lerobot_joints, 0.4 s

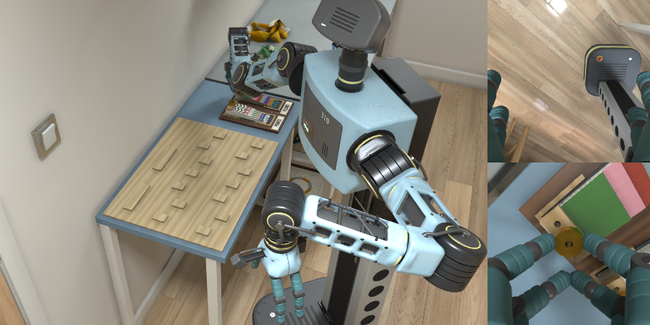R joints 21 42 107 56 -31 -91 154, 62 -738 62, 1 0 -100, -17 99 0, 20, tips 19 -18 131, 19 18 131, -19 7 127, -19 -5 127. L joints 151 79 -130 113 107 -105 122, 384 369 397, 0 0 -100, 0 -100 0, 112, tips 19 66 131, 19 -66 131, -19 -66 131, -19 66 131. Torso joints 788. Base. Camera 676 936 1288, -27 -69 -67, -94 35 2
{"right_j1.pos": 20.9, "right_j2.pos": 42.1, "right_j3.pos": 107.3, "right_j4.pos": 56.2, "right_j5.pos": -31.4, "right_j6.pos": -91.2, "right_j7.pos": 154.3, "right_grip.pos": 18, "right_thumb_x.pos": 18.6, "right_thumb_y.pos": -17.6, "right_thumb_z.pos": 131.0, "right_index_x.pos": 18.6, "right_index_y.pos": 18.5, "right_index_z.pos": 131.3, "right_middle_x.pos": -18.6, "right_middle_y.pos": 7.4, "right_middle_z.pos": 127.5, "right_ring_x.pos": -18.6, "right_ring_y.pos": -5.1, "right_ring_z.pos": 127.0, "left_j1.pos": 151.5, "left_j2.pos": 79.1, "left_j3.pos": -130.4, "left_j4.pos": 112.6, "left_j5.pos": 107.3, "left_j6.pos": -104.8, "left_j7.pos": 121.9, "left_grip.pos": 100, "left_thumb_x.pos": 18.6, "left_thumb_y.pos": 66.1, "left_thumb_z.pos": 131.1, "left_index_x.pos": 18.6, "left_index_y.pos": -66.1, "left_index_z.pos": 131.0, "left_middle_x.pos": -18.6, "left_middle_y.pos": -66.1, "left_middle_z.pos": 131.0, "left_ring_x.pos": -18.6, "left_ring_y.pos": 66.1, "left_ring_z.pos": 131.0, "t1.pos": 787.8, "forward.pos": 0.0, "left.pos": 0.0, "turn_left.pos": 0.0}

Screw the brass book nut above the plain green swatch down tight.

{"right_j1.pos": 21.9, "right_j2.pos": 43.0, "right_j3.pos": 108.3, "right_j4.pos": 55.1, "right_j5.pos": -33.1, "right_j6.pos": -90.3, "right_j7.pos": 161.8, "right_grip.pos": 29, "right_thumb_x.pos": 18.5, "right_thumb_y.pos": -24.0, "right_thumb_z.pos": 131.0, "right_index_x.pos": 18.6, "right_index_y.pos": 24.3, "right_index_z.pos": 131.4, "right_middle_x.pos": -18.6, "right_middle_y.pos": 19.7, "right_middle_z.pos": 130.0, "right_ring_x.pos": -18.6, "right_ring_y.pos": -19.0, "right_ring_z.pos": 130.0, "left_j1.pos": 151.5, "left_j2.pos": 79.1, "left_j3.pos": -130.4, "left_j4.pos": 112.6, "left_j5.pos": 107.4, "left_j6.pos": -104.9, "left_j7.pos": 121.9, "left_grip.pos": 100, "left_thumb_x.pos": 18.6, "left_thumb_y.pos": 66.1, "left_thumb_z.pos": 131.1, "left_index_x.pos": 18.6, "left_index_y.pos": -66.1, "left_index_z.pos": 131.0, "left_middle_x.pos": -18.6, "left_middle_y.pos": -66.1, "left_middle_z.pos": 131.0, "left_ring_x.pos": -18.6, "left_ring_y.pos": 66.1, "left_ring_z.pos": 131.0, "t1.pos": 787.7, "forward.pos": -0.1, "left.pos": 0.0, "turn_left.pos": 0.0}
